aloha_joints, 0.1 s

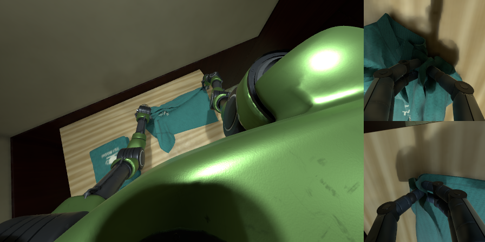R joints 41 30 36 46 -37 112, 565 -569 42, 9 0 -100, -99 7 -9, 0, tips 0 -8 144, 12 4 146, -12 5 146. L joints -27 21 49 -23 -34 -146, 579 -11 27, 0 0 -100, 99 -14 0, 11, tips 0 13 146, 12 -15 146, -12 -16 146. Torso joints 795. Base. Camera 82 -32 975, 31 -19 -93, -52 -85 0
[-0.479, 0.367, 0.863, -0.399, -0.592, -2.543, 0.09, 0.000, 0.013, 0.146, 0.012, -0.015, 0.146, -0.012, -0.016, 0.146, 0.717, 0.531, 0.622, 0.808, -0.642, 1.957, 0.00, 0.000, -0.008, 0.144, 0.012, 0.004, 0.146, -0.012, 0.005, 0.146, 0.795, 0.000, 0.000, 0.000]

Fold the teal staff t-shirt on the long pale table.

[-0.479, 0.367, 0.863, -0.400, -0.592, -2.542, 0.02, 0.000, 0.007, 0.145, 0.012, -0.011, 0.146, -0.012, -0.012, 0.146, 0.717, 0.531, 0.622, 0.808, -0.641, 1.957, 0.00, 0.000, 0.018, 0.127, 0.012, -0.016, 0.134, -0.012, -0.016, 0.134, 0.795, 0.000, 0.000, 0.000]
